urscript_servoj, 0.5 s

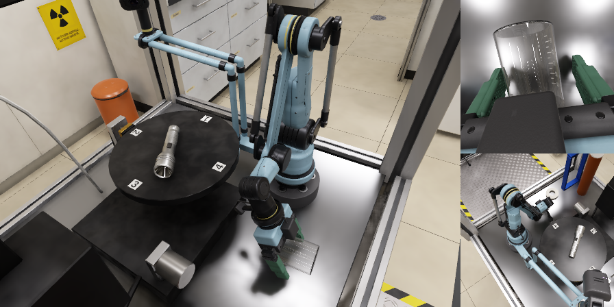R joints -2 6 159 24 91 -93, 210 94 29, -3 40 -92, 100 9 0, 94. Camera 556 212 694, -58 -44 -68, -54 84 -8
servoj([-0.0360, 0.1127, 2.7762, 0.4148, 1.5887, -1.6172])
rq_move(1)

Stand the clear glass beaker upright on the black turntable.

servoj([-0.0349, 0.0930, 2.7818, 0.4138, 1.5884, -1.6177])
rq_move(12)
